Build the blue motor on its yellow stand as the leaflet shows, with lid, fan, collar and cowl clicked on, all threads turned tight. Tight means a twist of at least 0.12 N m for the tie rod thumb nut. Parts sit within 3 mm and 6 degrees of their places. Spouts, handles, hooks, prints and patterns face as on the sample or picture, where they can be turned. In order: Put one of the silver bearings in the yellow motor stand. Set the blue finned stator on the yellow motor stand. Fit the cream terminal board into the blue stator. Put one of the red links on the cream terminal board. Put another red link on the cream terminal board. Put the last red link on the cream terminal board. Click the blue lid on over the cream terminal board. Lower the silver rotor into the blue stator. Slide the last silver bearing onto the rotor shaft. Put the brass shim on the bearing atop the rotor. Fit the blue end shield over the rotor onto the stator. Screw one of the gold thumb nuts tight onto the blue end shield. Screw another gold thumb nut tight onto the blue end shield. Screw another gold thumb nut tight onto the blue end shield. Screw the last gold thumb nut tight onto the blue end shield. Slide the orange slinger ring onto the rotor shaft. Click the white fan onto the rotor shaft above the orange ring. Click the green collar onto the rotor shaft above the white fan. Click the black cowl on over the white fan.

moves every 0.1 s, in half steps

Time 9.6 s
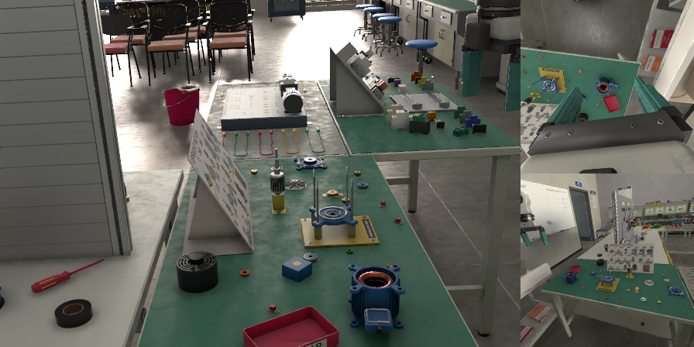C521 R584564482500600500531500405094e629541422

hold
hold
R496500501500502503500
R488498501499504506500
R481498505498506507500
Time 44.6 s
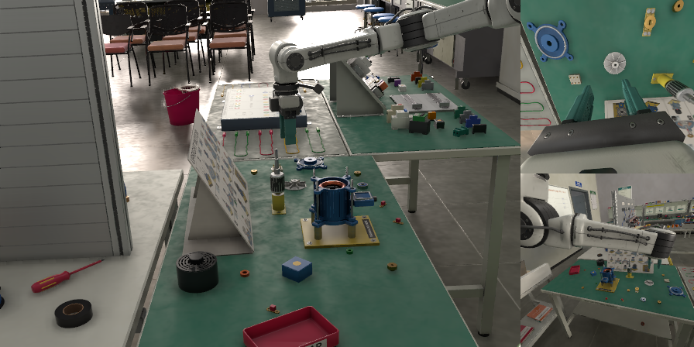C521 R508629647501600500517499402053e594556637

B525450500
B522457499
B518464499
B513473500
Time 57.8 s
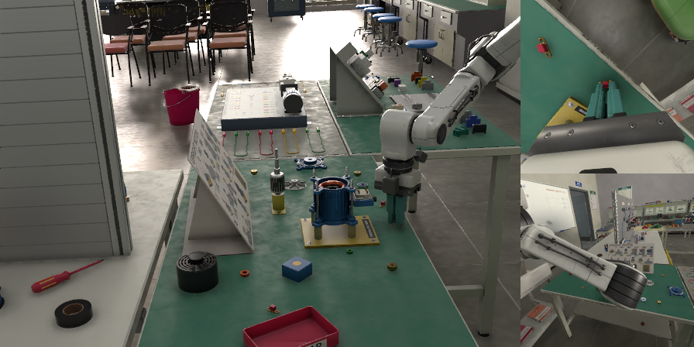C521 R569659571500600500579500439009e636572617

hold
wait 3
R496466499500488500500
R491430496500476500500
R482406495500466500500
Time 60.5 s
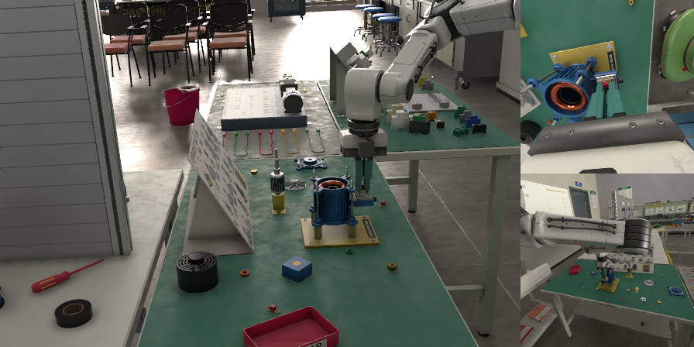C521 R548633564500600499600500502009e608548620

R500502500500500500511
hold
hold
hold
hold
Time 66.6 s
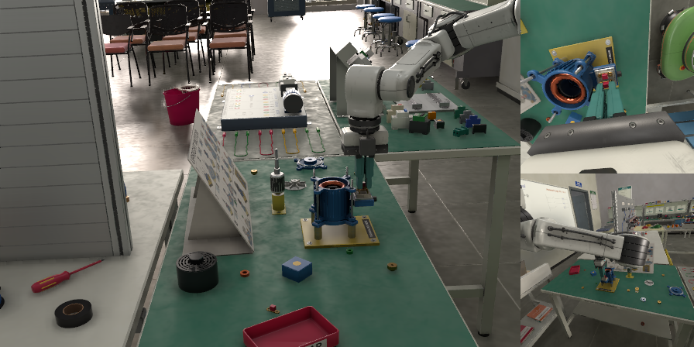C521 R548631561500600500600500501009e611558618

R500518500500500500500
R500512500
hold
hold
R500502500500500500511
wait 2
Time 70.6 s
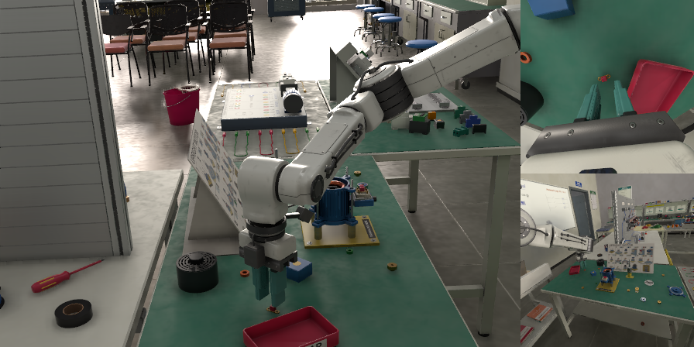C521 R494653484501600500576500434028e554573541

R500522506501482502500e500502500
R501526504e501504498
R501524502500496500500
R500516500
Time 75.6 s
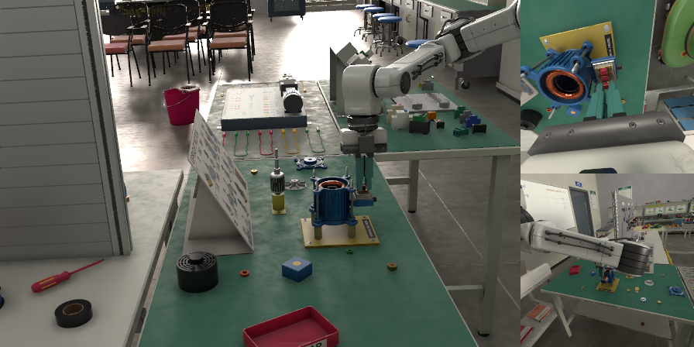C521 R548631558500599484600500501009e616561619

R500490500
hold
hold
hold
R502510499502500499500
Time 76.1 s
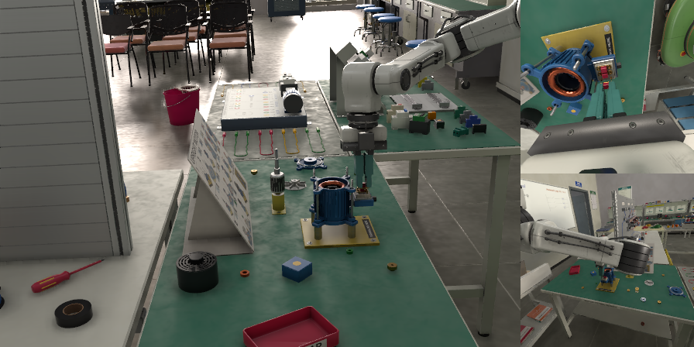C521 R548630558500599484600500501009e616561619

R502518499
R499520498
R500516500
R500518500
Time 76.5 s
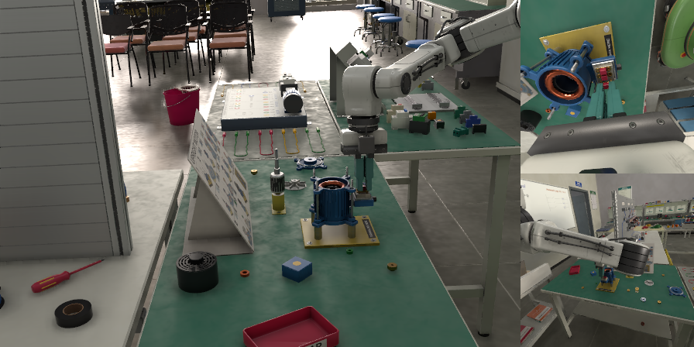C521 R548631558500599485600500501009e615562619

R500518500499498498500
hold
hold
R500502500
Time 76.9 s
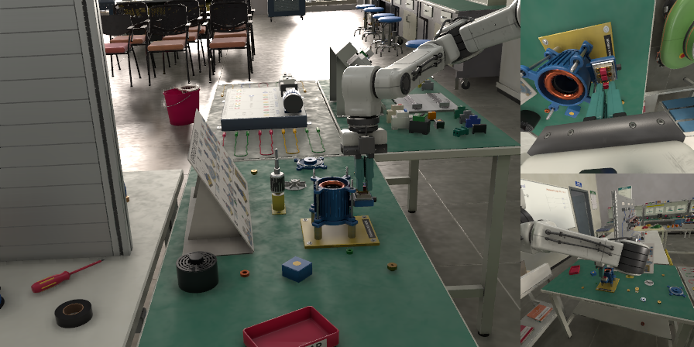C521 R548631558501599486600499502009e615561619

R500488500
R500486500
hold
hold
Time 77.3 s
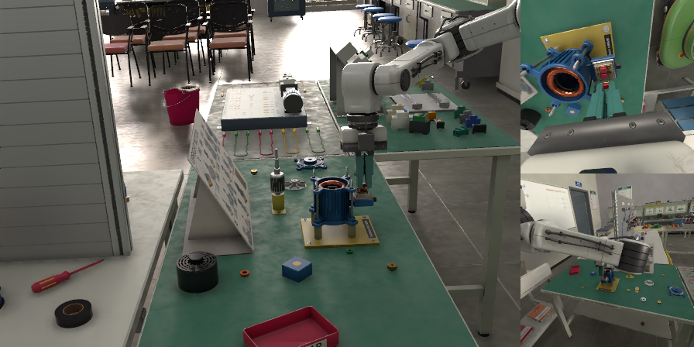C521 R548630558501599485600499502009e615561619

hold
R500500500509500502500
R500500500517502501500
R500502500521502500500
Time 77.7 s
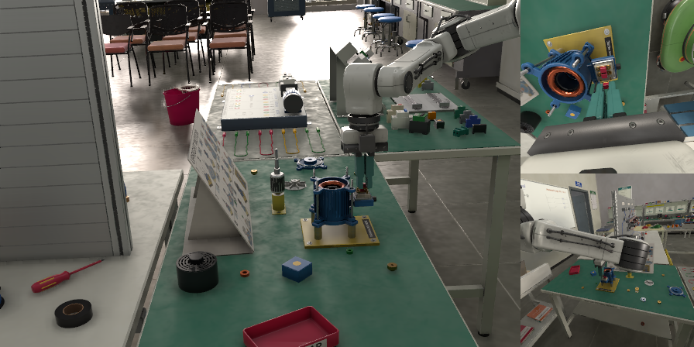C521 R548630558500600493600500501009e613560619

R498502501519500501500
R500500500513500500500e476486497
hold
R501500502
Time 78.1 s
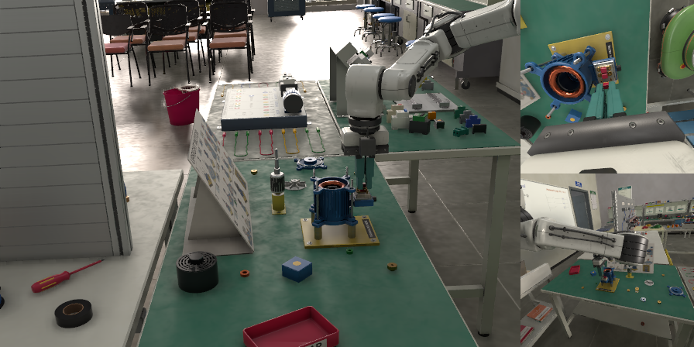C521 R548630558500600500600500501009e608558618

hold
R500500500
R500504500
R500512500
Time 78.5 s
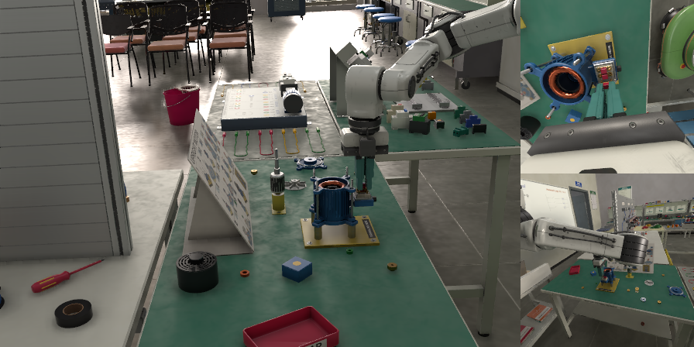C521 R548631558500600500600500501009e608558618

R500516500
R502516499
R500512500
R500506500
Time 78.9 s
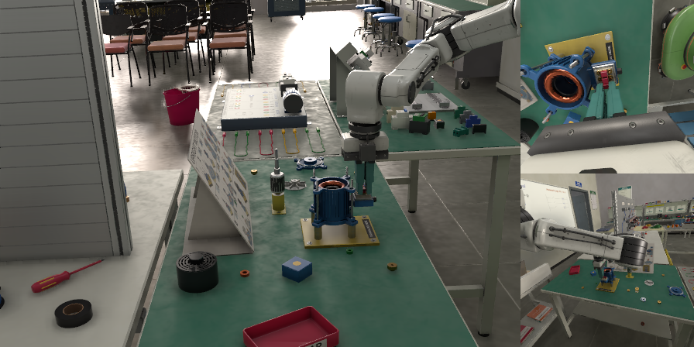C521 R548633558500600500600500501009e609560617

hold
hold
R500502500500500500511
hold
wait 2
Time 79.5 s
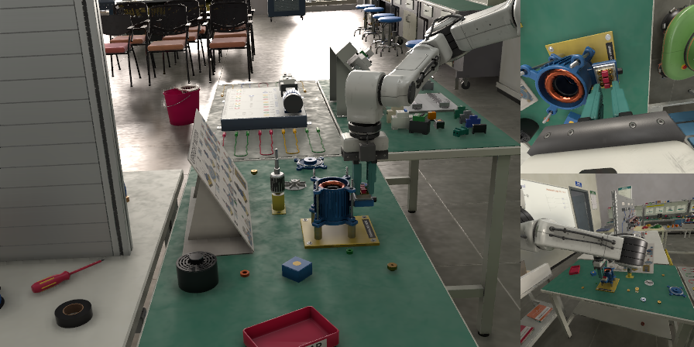C521 R548633558500600500600500501020e609560617

hold
hold
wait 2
R502464499500508500540
R496426495499518498540
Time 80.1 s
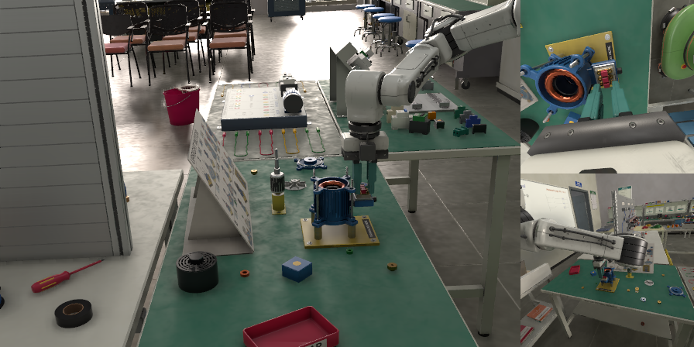C521 R548631558500600500600500499020e609559618

R473418472500526500540
R447442447500530500540
R429476427500532500540
R423504420500532500536
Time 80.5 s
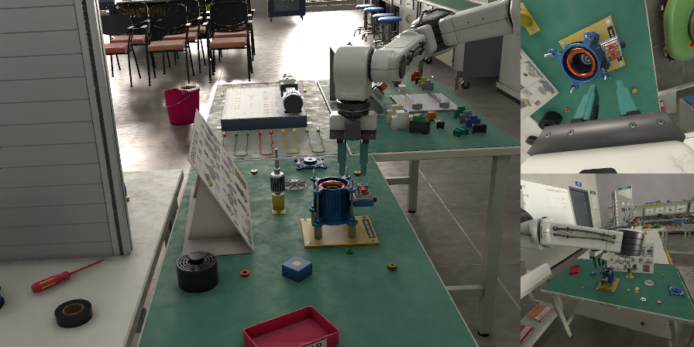C521 R539619549500600500598500479039e596556613

R426534424500532500500
R429556429500534500500
R432570432500534500500e436544429
R433574434499532502500
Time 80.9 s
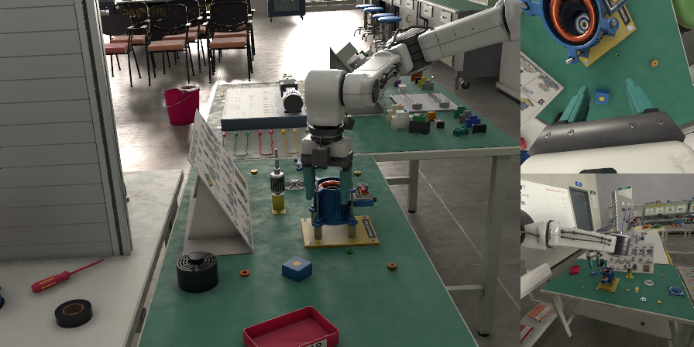C521 R524629534501600500590499456066e579564599

R436576437499532502500
R438576437501532502500
R444566443501528502500
R454554455501522502500
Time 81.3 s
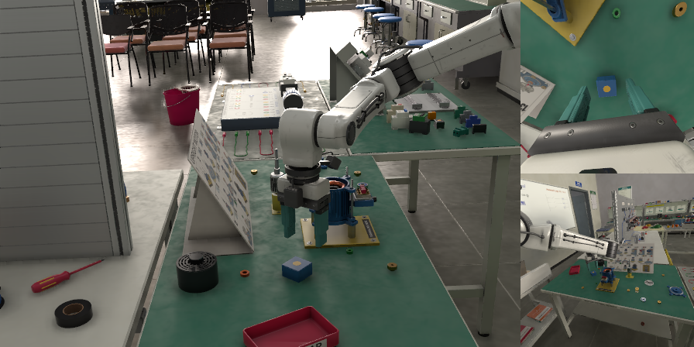C521 R511644521501600500578499437066e569573582

R472532477499514502500
hold
hold
hold
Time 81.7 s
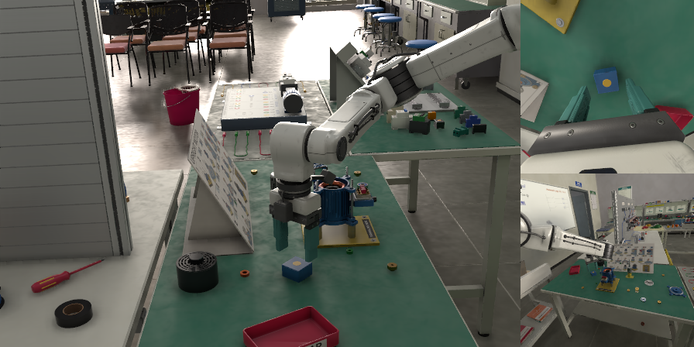C521 R508648518500600500574500433066e568576578

R500500500
hold
R500504500
R501520502
R501540502e499510490
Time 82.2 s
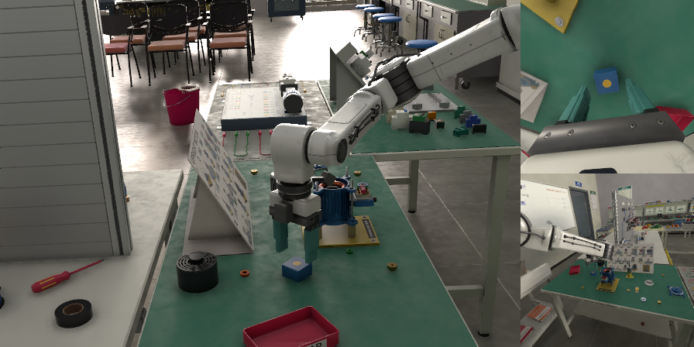C521 R508650518500600500574500433066e568576577

R500546500
R501540502502498499500
R500524500
R500508500500500500500
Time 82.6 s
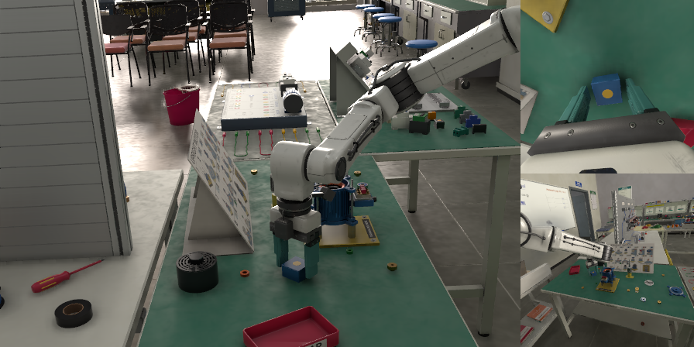C521 R508657518501600500574500433066e568579575

hold
R500498500500500500460
R500500500500500500460
R500500500500500500460
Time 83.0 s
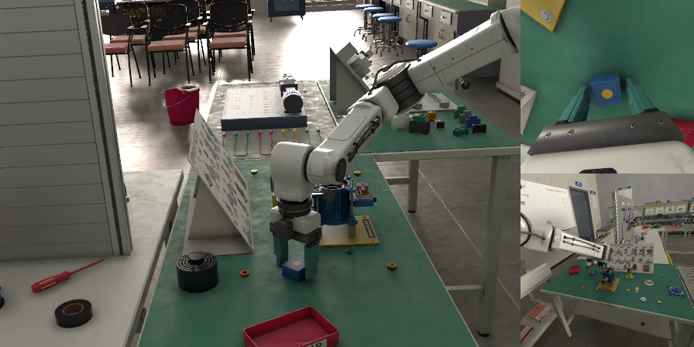C521 R508658518501600500574500433066e568579575

hold
R502498499500500500460
R502498499500500500460
R501500502500500500460
